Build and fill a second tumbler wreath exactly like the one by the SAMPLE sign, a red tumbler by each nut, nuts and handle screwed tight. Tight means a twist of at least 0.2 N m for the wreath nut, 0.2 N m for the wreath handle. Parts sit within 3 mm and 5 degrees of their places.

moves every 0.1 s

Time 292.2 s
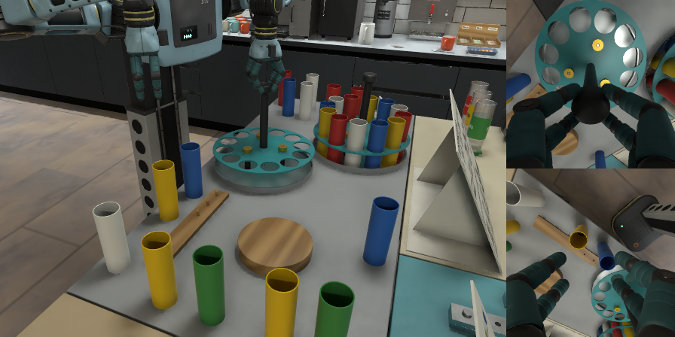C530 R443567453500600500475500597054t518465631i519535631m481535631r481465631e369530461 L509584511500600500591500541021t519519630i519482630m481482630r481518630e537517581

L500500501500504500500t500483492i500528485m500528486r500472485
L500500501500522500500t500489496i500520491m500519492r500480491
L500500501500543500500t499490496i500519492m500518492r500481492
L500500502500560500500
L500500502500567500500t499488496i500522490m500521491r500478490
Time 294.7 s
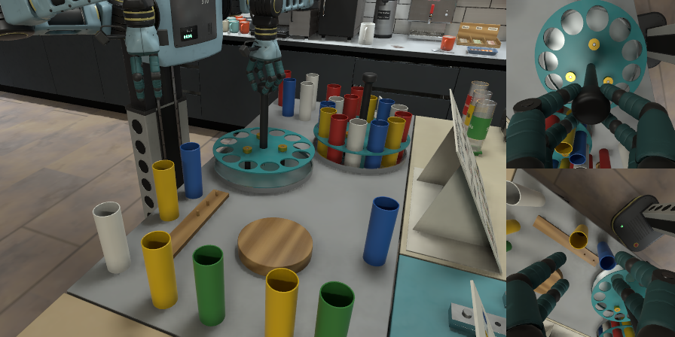C530 R443567453500600500475500597054t518465631i519535631m481535631r481465631e369530461 L509584511500600500437500578020t519518629i519482630m481483629r481518630e540530580

L499500501500569500500
L499500501500565500500
L500500502500547500500
L500500502500526500500
Lt499485494i501527486m501526487r501472486
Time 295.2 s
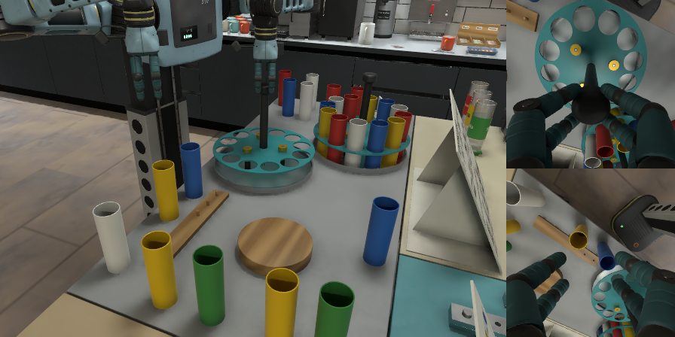C530 R443567453500600500475500597054t518465631i519535631m481535631r481465631e369530461 L509584511500600500503500600020t519518629i519482630m481483629r481518630e540532580

Lt499491497i501519491m501518492r501480491
Li501519492m501517493r501481492
Li501519492m501518493r501481492
Lt500495499i501510497m501509497r501490497
Lt500499500i500501500m500501500r500499500
Lt500502500i500498500m500498500r500502500
Lt500504500i500496500m500496500r500504500
Lt500507500i500493500m500494500r500507500
